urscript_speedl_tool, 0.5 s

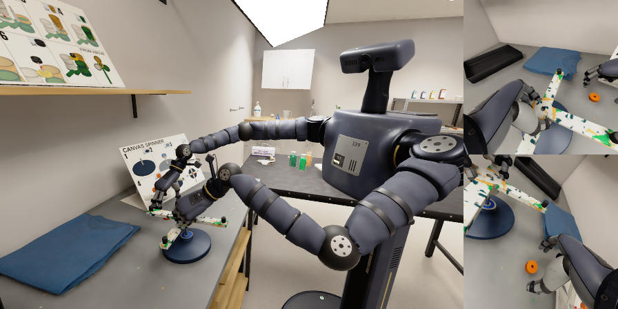R -247 449 789, 0 100 0, -61 0 -79, 76, tips 15 1 124, 24 92 125, 6 92 126, -10 40 66, -21 39 59. L -139 396 618, -22 88 43, 88 -2 48, 23, tips 17 -20 124, 14 -71 125, 6 -45 62, -10 -42 56, -22 -41 51. Camera 512, 1 28 96, 100 -2 0

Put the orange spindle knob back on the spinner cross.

speedl(in_tool([0.001, 0.000, 0.006, 0.00, 0.00, 0.00]), a=5) # right
rq_move(120) # right
set_thumb([0.000, 0.017, 0.000]) # right
set_index([0.000, -0.018, -0.001]) # right
set_middle([0.000, -0.019, -0.001]) # right
set_ring([0.000, 0.000, 0.000]) # right
set_little([0.000, 0.000, 0.000]) # right
speedl(in_tool([-0.013, -0.001, 0.024, -0.01, -0.02, -0.01]), a=5) # left
rq_move(235) # left
set_thumb([-0.002, -0.001, 0.002]) # left
set_index([0.000, 0.000, 0.000]) # left
set_middle([0.000, 0.000, 0.000]) # left
set_ring([0.000, 0.000, 0.000]) # left
set_little([0.000, 0.000, 0.000]) # left
